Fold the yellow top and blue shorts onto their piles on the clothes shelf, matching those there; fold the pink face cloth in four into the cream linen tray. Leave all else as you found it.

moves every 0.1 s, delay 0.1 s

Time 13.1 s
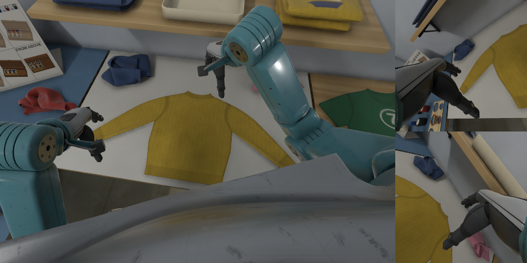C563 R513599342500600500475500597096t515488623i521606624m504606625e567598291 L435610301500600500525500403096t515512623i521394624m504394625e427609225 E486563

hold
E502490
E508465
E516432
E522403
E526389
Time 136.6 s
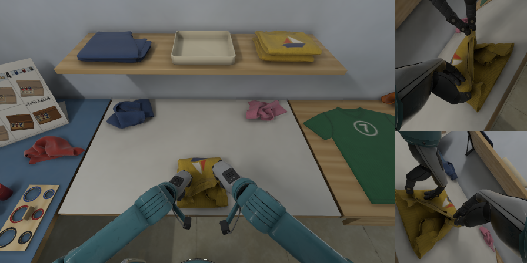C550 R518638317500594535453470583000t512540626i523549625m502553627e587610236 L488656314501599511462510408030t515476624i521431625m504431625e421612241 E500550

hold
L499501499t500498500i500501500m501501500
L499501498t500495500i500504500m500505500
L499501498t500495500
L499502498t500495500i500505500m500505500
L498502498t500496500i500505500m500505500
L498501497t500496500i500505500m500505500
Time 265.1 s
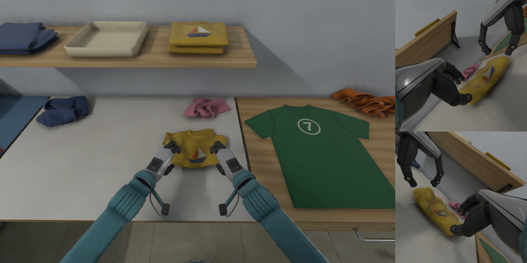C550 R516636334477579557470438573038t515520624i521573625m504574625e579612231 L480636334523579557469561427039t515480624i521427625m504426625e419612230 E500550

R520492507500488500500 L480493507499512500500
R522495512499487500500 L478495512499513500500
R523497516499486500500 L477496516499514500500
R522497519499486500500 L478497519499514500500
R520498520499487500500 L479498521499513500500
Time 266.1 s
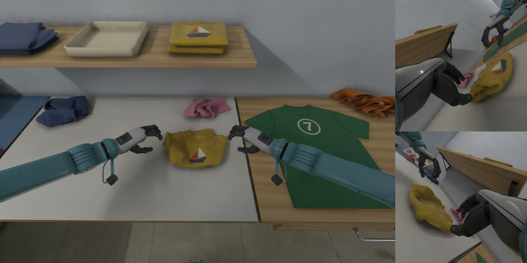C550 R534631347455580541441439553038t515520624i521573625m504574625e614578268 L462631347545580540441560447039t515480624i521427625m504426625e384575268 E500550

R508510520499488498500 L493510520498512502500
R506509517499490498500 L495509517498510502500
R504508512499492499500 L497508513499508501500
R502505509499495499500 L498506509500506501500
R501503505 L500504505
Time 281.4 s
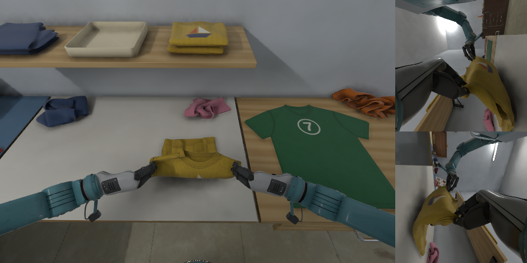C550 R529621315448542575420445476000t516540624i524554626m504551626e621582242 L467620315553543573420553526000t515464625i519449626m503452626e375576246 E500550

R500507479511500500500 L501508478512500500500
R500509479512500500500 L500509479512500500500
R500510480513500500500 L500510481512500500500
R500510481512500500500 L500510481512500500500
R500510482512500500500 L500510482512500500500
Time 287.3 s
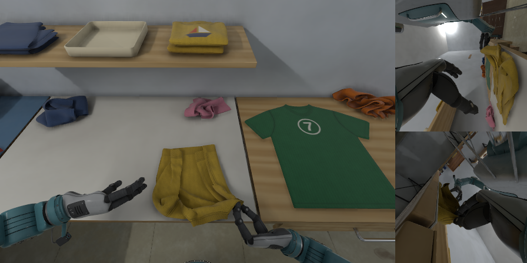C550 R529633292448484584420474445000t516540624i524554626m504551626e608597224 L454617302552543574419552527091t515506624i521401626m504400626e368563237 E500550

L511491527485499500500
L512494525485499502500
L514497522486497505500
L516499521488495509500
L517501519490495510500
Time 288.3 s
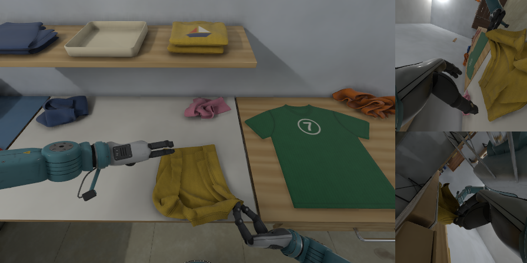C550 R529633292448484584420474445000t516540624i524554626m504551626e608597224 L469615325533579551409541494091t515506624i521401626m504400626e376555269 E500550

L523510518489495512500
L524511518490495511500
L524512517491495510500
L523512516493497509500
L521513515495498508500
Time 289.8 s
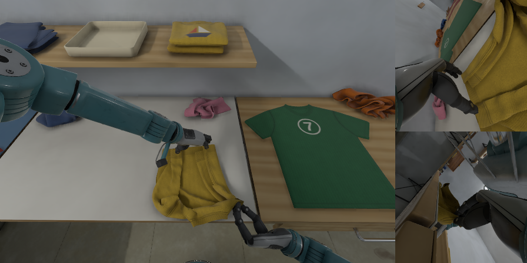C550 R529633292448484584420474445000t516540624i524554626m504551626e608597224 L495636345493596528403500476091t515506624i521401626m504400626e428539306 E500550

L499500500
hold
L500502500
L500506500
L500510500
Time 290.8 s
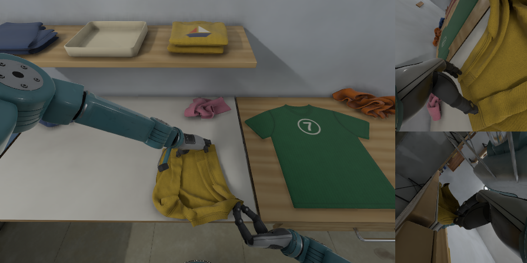C550 R529633292448484584420474445000t516540624i524554626m504551626e608597224 L495643345493596528403500476091t515506624i521401626m504400626e429545306 E500550

hold
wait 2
L500501500
L500502500
L500502500
L500502500
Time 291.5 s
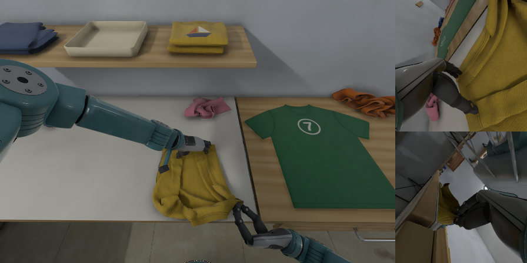C550 R529633292448484584420474445000t516540624i524554626m504551626e608597224 L495644345493596528403500476091t515506624i521401626m504400626e429547305 E500550

L500502500
L500502500
L500502500
L500502500
L500502500
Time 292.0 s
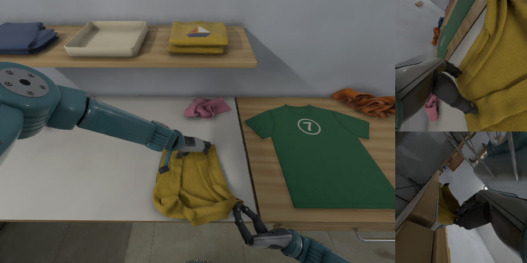C550 R529633292448484584420474445000t516540624i524554626m504551626e608597224 L495645345493596529403500476091t515506624i521401626m504400626e429548305 E500550

L500502500
L500502500
hold
hold
R500501500 L500500502
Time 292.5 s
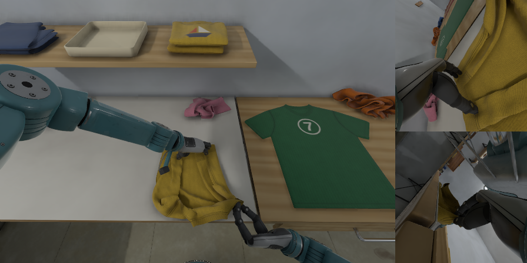C550 R529633292448484584420474445000t516540624i524554626m504551626e608597224 L495646345493596528403500476091t515506624i521401626m504400626e429549305 E500550

R501502500499500500500 L500500504
R501503500498500500500 L500500506
R501503500498500500500 L500500508
R501504500498500500500 L500500510
R501504500498500500500 L500500510
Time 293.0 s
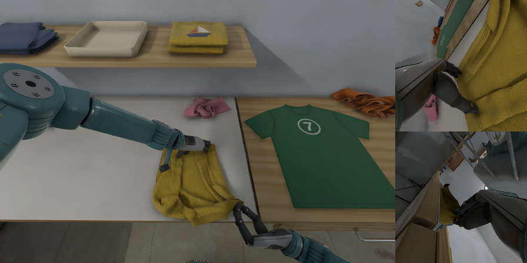C550 R529634292448485584420473446000t516540624i524554626m504551626e608597224 L495646347493596528403500476091t515506624i521401626m504400626e431548306 E500550

R501504500497500500500 L500500510
R501504499 L501500509
R501504499498500500500 L500500509
R501504499498500500500 L500500510
R501503500498500500500 L500500508
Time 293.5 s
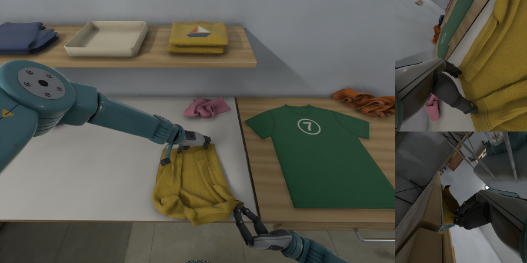C550 R530636292448489585420471447000t516540624i524554626m504551626e608598224 L495646352493596528403500476091t515506624i521401626m504400626e435548306 E500550

L500499506
R500501500499500500500
hold
hold
hold
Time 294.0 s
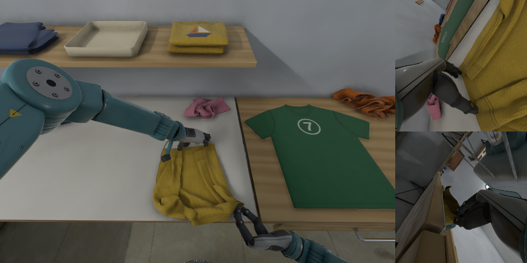C550 R530637292448491585420470448000t516540624i524554626m504551626e608598224 L495646355493596528403500476091t515506624i521401626m504400626e437547306 E500550

L500499497
L500497494
L500497491
L500498489
L500501488
L500503490500501500500
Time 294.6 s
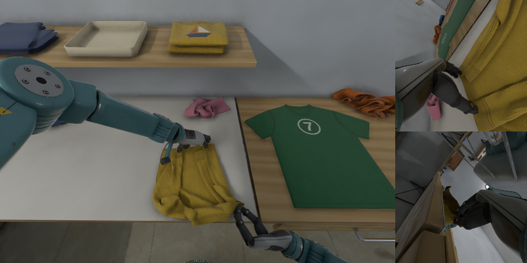C550 R530637292448491585420470448000t516540624i524554626m504551626e608598224 L495645351493596529403500476091t515506624i521401626m504400626e434546306 E500550

L500505494
L500506498
L500505499
hold
hold
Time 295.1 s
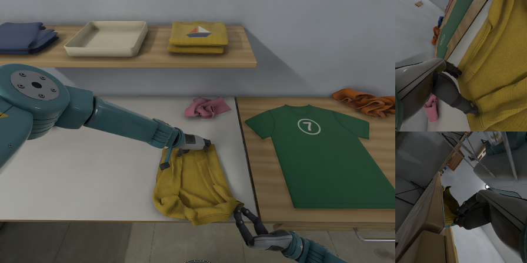C550 R530637292448491585420470448000t516540624i524554626m504551626e608598224 L495647349493596529403500477091t515506624i521401625m504400626e432549306 E500550

L500501500
hold
Li501500500
L500502500
hold
hold
Li501500500
L500502500
hold
L500503500
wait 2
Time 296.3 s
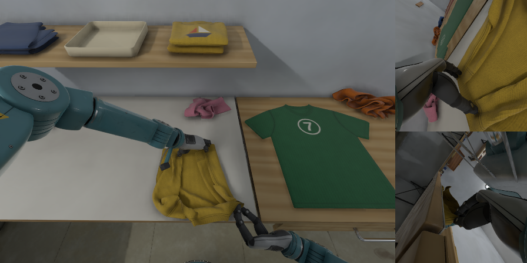C550 R530637292448491585420470448000t516540624i524554626m504551626e608598225 L496647349494596529403501477090t515506624i521401625m504400626e432550306 E500550

L499502499i502500500
hold
Li502500500
hold
hold
hold
L500503500
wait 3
L500503500499500500500
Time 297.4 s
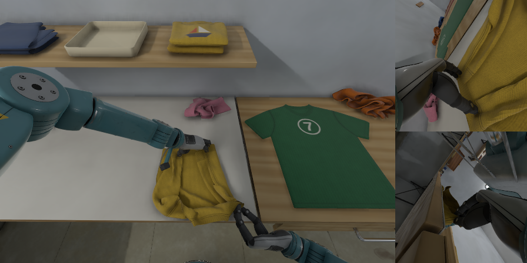C550 R530637292448491585420470448000t516540624i524554626m504551626e608598225 L496647349494596529403501476091t515506624i521401625m504400626e432550306 E500550

L499503500500500499500
L499503501500499499500
L499502502500499499500i501501501
L499502505500500499500i500501501
L499503507
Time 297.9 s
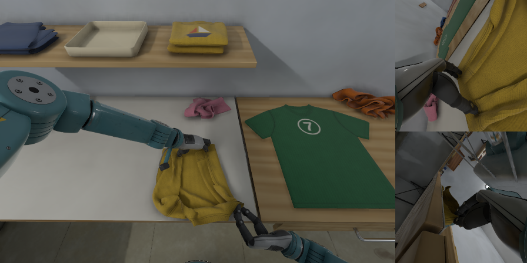C550 R530637292448491585420470448000t516540624i524554626m504551626e608598225 L496648349496596529403503476091t515506624i522401626m504400626e430551305 E500550

L499503509t500499501
L499502510
L499502512i499501500
L499503514t500496501
L500502512t500491501i499504501m500502500
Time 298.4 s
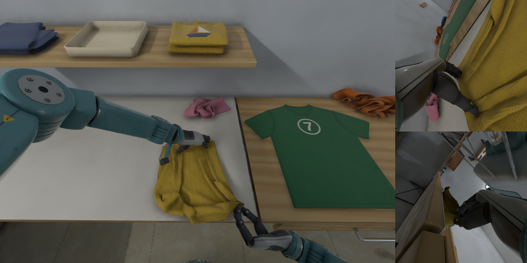C550 R530637292448491585420470448000t516540624i524554626m504551626e608598225 L496647354497596529403504476091t515507625i521401626m504400626e433551306 E500550

L499502509t500486502i499508502m500505500
L499503506t501485502i500509502
Lt501491501i500506501
Lt501498500i500502500
L499503501t501503499i500500499m500499500
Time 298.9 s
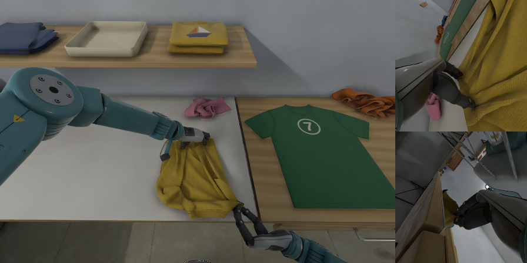C550 R530637292448491585420470448000t516540624i524554626m504551626e608598225 L496647357497596529403504476073t514494627i521406627m504405626e437550306 E500550

Lt501505499i500499499
Lt501505499
Rt501517493i496487494m500495496 Lt501504499
R500500501t500504498i497498498m500504499 Lt501503500i500499500
R500501501t499490500i498512500m500513500 Lt501503500
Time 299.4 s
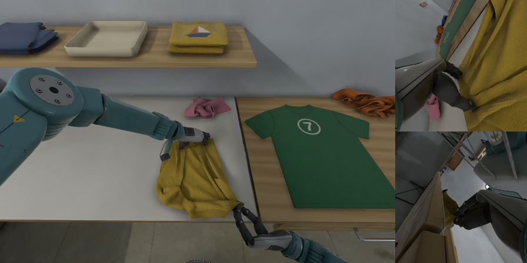C550 R530637292448490585420470448000t516540624i523554626m504551626e608598225 L496647357497596529403504476079t514498625i521405626m504404626e437550306 E500550

R500501501499501500500t500484501i499516500m501514500
R500501501t500483500i500514499m501515500
R500501502499500501500t500491500i500506499m500508500
Rt500498500
R500501501499500500500
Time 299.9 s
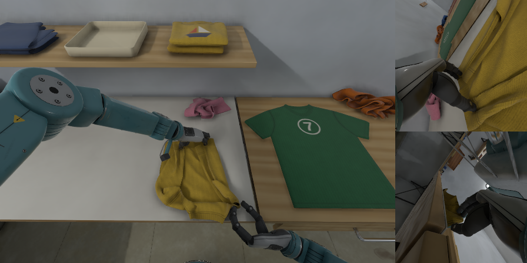C550 R530638293448491585420468448031t515523624i521570625m504570625e607598225 L496647357496596529403504476082t514501625i521404626m504404626e437550306 E500550

R500502501
hold
hold
hold
R507498499499500500500
R513497498498500500500
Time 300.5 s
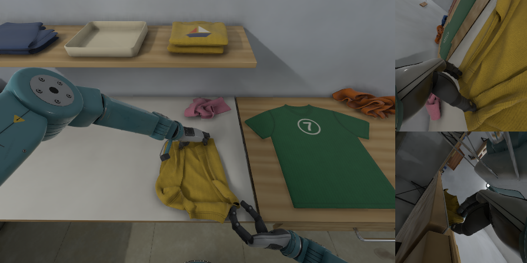C550 R530638293449492585420468449030t515524625i521570625m504570625e607598225 L496647357496596529403504476082t514501625i521404626m504404626e437550306 E500550

R519495497497500500500
R521493497496500500500
R518491498493500500500
R513489500490500500500
R509487502488500500500
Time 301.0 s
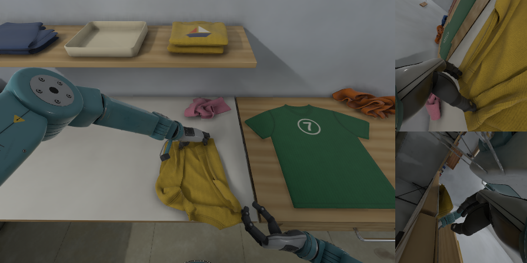C550 R539636292448498586420465451030t515524625i521570625m504570625e614592223 L496647357496596529403504476082t514501625i521404626m504404626e437550306 E500550

R507484503486500500500
R506483504485500500500
R505483505485500500500
R503484506485500501500
R502485507485500501500
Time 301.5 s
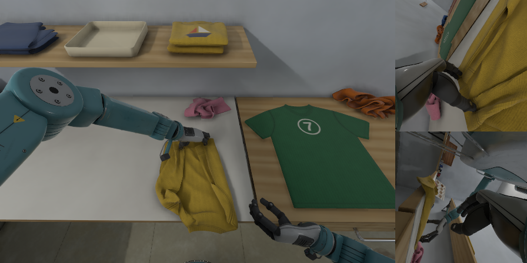C550 R543628293449520583420454462030t515524625i521570625m504570625e623580224 L496647357496596529403504476082t514501625i521404626m504404626e437550306 E500550

R501487508486501501500
R500489508486502501500
R498491508486504502500
R496492508486505503500
R495493509486505503500
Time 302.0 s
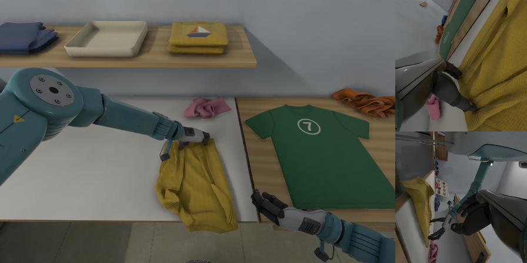C550 R543623297451541577420444478030t515524625i521570625m504570625e628573227 L496647357496596529403504476082t514501625i521404626m504404626e437550306 E500550

R494493511486505503500
R492493512486505503500
R491494512487505502500
R490495512488504502500
R490496511488504502500
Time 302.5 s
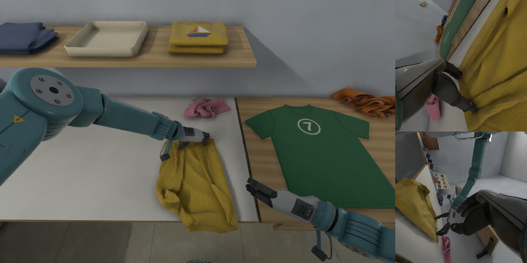C550 R540620301454555570422438498030t515524625i521570625m504570625e628572229 L496647357496596529403504476082t514501625i521404626m504404626e437550306 E500550

R491498510490504502500
R492498509492503502500
R494499507493502502500
R495499505495502501500
R497500503
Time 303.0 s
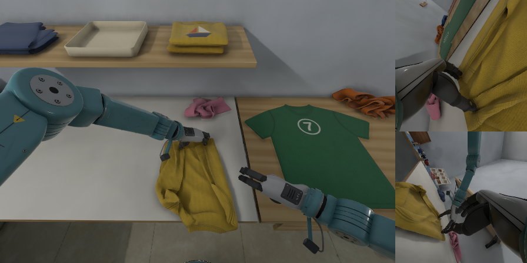C550 R535619306457567561425436516030t515524625i521570625m504570625e626576232 L496647357496596529403504476082t514501625i521404626m504404626e437550306 E500550

R499500501499500500500
hold
hold
hold
L499502503
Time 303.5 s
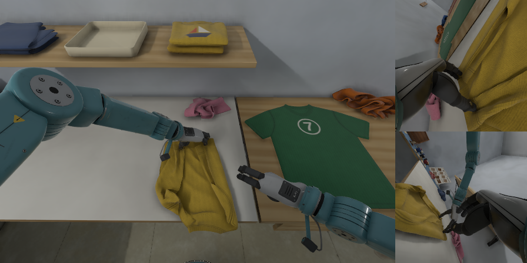C550 R535619307457568559425436518030t515524625i521570625m504570625e626576233 L496647357496596529403504476082t514501625i521404626m504404626e437550306 E500550

L499502507
L499502513
R500500501 L500502518
L500502521
L500502522
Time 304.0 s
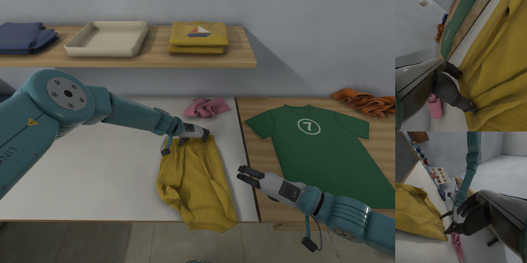C550 R535619307457568559425436518030t515524625i521570625m504570625e626576233 L496647363496596529403504476083t514502625i521403626m504404626e441551306 E500550

L499502522
L499502522
L499502520
L499502515
L499502510
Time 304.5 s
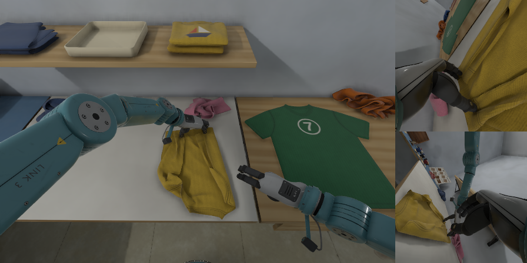C550 R535619307457568559425436518030t515524625i521570625m504570625e626576233 L495647373496596529403504476083t515502625i521403626m504404626e449560303 E500550

hold
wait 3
L500502500
R499500501t500497500i500503500m500503500
R497501502499498500500
R494501503497496500500m500502500
